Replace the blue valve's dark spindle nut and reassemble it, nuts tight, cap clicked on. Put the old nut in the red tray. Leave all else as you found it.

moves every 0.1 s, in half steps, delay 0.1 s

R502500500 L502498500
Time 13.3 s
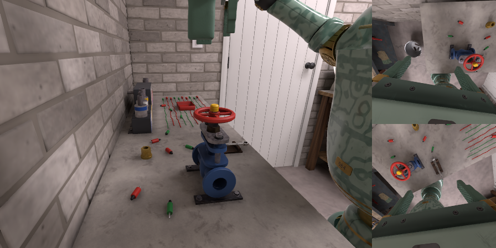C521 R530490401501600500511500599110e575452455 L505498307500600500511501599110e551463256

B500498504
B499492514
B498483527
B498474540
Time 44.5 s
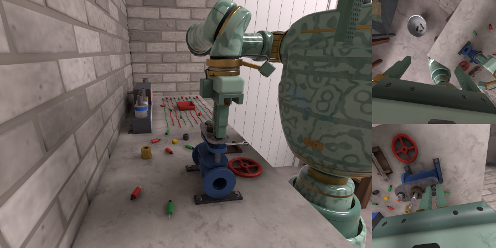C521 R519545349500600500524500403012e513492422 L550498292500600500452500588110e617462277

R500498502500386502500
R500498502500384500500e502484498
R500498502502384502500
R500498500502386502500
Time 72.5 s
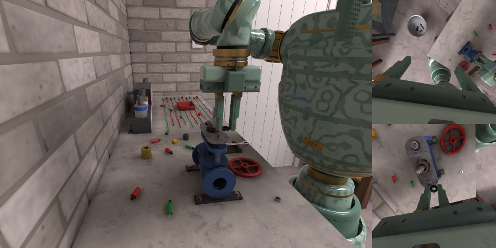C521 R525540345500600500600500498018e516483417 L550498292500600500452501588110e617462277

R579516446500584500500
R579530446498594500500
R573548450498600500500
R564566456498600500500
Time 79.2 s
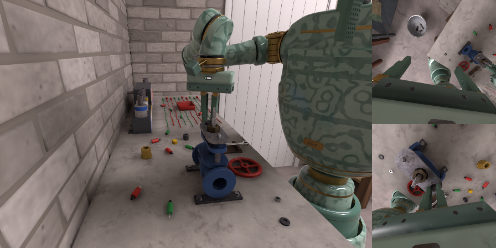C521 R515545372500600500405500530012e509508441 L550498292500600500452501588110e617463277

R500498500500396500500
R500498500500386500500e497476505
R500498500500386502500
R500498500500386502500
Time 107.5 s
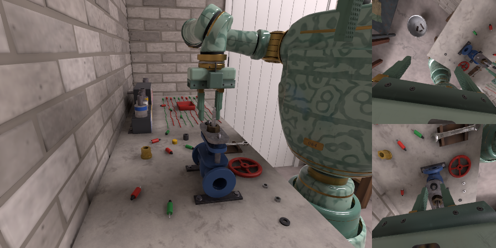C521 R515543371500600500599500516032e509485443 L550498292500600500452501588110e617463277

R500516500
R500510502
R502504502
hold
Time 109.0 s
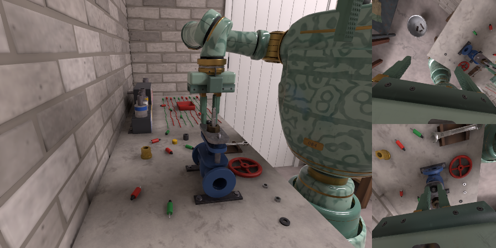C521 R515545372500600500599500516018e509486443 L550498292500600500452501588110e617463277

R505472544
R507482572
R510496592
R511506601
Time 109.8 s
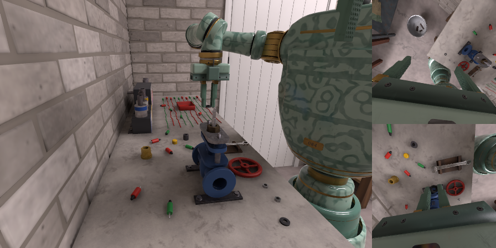C521 R518544405499600499599501516018e515488480 L550498292500600500452500588110e617463277

R507572576
R505584562
R505592546
R505598532500500500500
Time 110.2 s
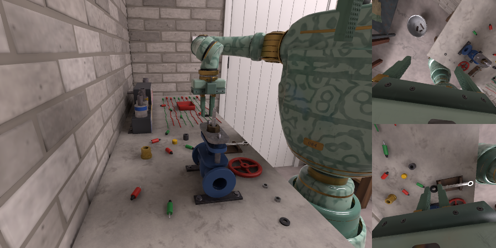C521 R519558419500600500599500516018e521494491 L550498292500600500452500588110e617463277

R503594520
R501584510
R501564504
R500542502
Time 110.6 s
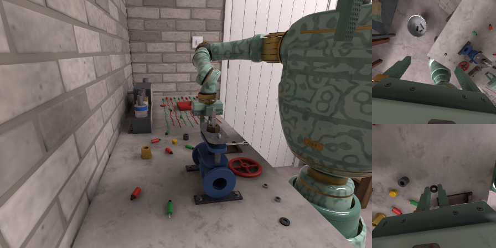C521 R520579424500600500599500516018e523502493 L550498292500600500452500588110e617463277

R500520500
R502506500
hold
hold
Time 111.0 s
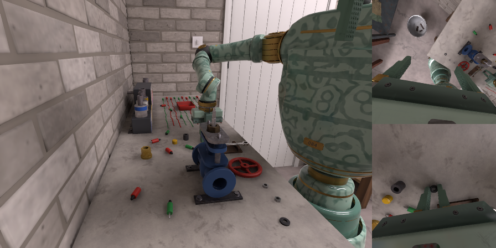C521 R520584425500600500599500516018e522504492 L550498292500600500452500588110e617463277

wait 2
R502506500500500498540
R502506500500500498540
R500506500500500500540
R496506501500500500514
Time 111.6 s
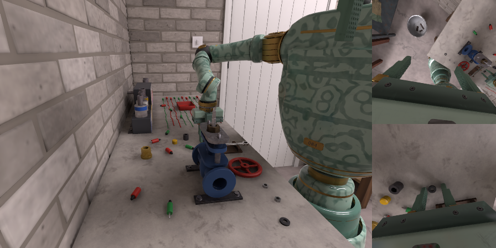C521 R521584425500600500599500516051e522504492 L551497292500600500452500588110e617463277

hold
R504506501
R504500501
R504490501
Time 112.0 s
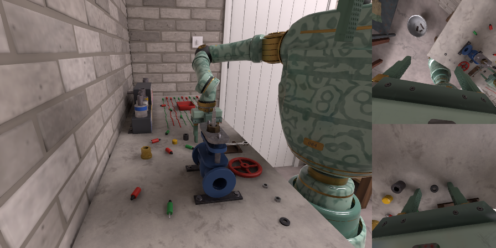C521 R520584424500600500599500516065e522504492 L550498292500600500452500588110e617463277

R502466500
R501436496
R500416490e498462502
R499402480
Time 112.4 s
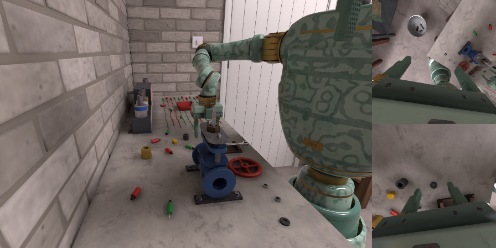C521 R520575424500600500599500516065e523500493 L550497292500600500452501588110e617463277

R499398464
R500402449
R498412436
R496424420
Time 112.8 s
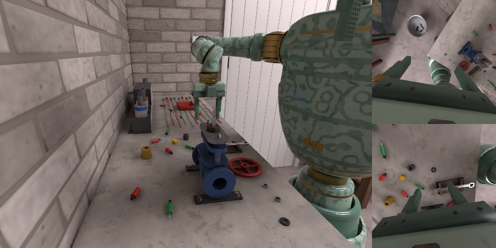C521 R520556417500600500599500516065e520493489 L550497292500600499452501588110e617463277

R496440408
R497454399
R496466395
R494476394
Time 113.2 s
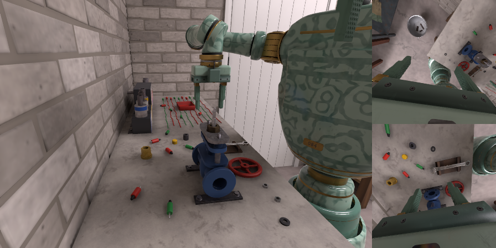C521 R519542397500600500599500516065e512486469 L550498292500600499452501588110e617463277

R494484392
R495492389
R495502398498500502500
R495512414
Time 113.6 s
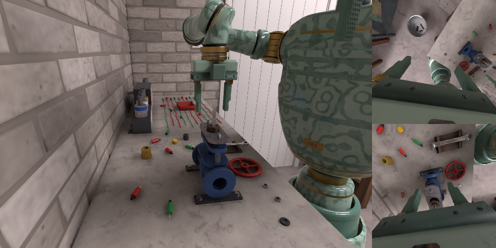C521 R518539374501600501599499516065e509483445 L550498292500600499452501588110e617463277

R497520442
R498524474
R497520494
hold
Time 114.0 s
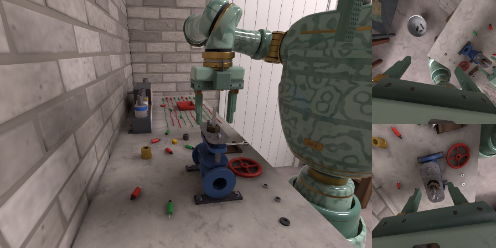C521 R517542360500600501599500516065e510485432 L550498292500600500452501588110e617463277

R500502502
hold
hold
hold
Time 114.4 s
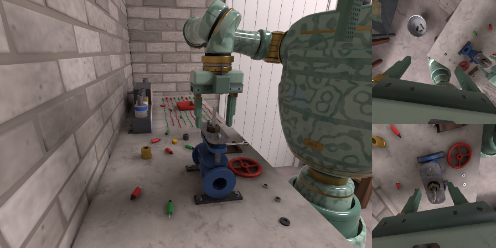C521 R517544360500600500599500516065e510486432 L550498292500600500452500588110e617463277

R500508500
R500518500
R500520500
R500516500
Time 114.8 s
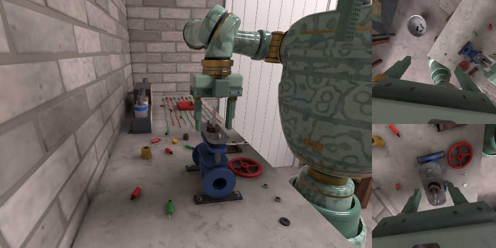C521 R517546360500600500599500516065e510487432 L550498292500600500452500588110e617463277

R502510502
hold
hold
R500498500
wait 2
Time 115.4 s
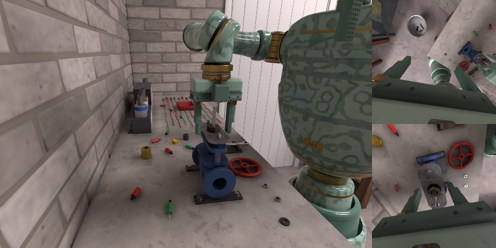C521 R517548360500600500599500516065e510488432 L550498292500600500452500588110e617463277

hold
R502500500500500500473
hold
R500498502
R500498502
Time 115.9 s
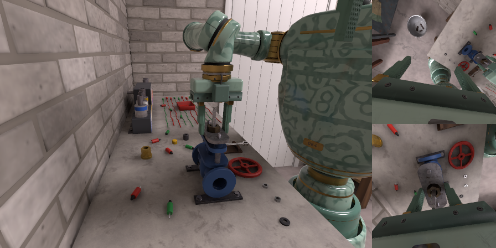C521 R517548360500600500599500516049e510488432 L550498292500600500452500588110e617463277

R500494502
R502486500
R502478500
R502474500
R500464502
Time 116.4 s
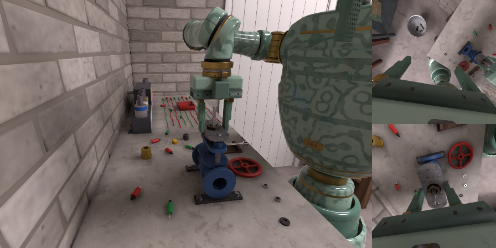C521 R517546360500600500599500516049e510487432 L550498292500600500452501588110e617463277

R500450502
R502438500
R502430500
R488438504
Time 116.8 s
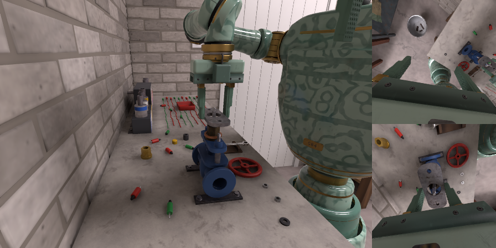C521 R517536360500600500599500516049e511481432 L550498292500600500452501588110e617463277

R465458509
R438484516
R416506521
R410530522
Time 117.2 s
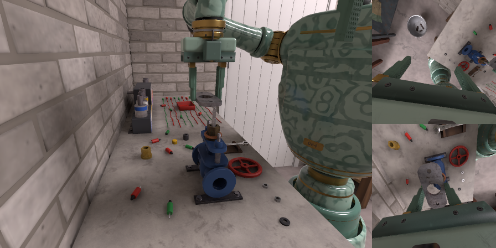C521 R509528362500600500599500516049e512476434 L550498292500600500452500588110e617463277

R416554521
R432574516
R448590514
R461600510
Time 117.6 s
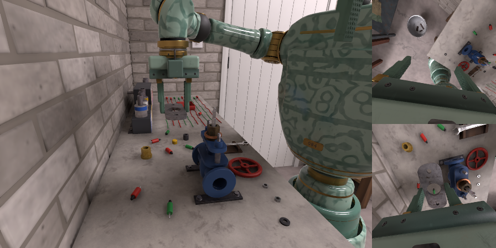C521 R490541366501600500599499516049e510485436 L550498292500600500452501588110e617463277

R471604506
R480606503
R488608502
R494602501
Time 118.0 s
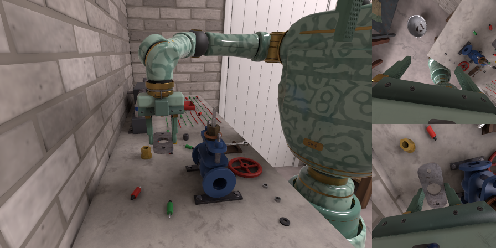C521 R484562368501600501599499516049e509495435 L550498292500600500452501588110e617463277

R498590500
R502568500
R504544499
R502522500
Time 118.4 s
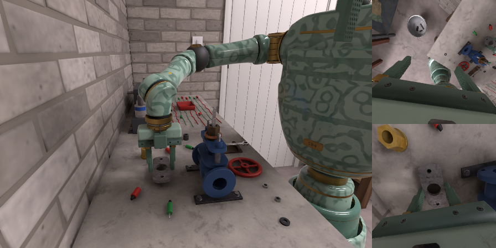C521 R483581368501600501599499516049e510506432 L550498292500600500452501588110e617463277

hold
R502498500
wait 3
R502502500
R502504500
hold
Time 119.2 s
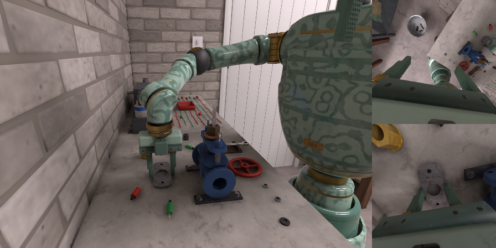C521 R483585368500600501599500516049e510508431 L550498292500600500452501588110e617463277

hold
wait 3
R502506502498500500517
hold
hold
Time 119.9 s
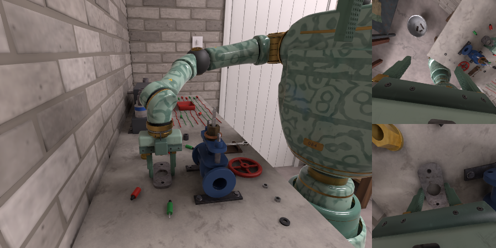C521 R484585368500600500599500516061e510508432 L550498292500600500452500588110e617463277

hold
R500498500
R500488500
R502468500
R502444502
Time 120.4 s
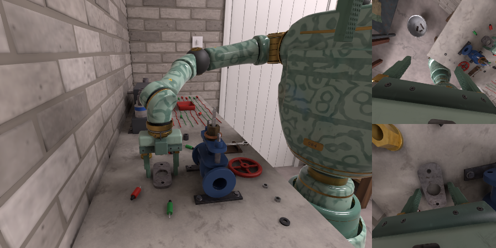C521 R483584368500600500599500516066e510508432 L550498292500600500452500588110e617463277

R504424501
R506406501
R508398501
R512396498502500500500
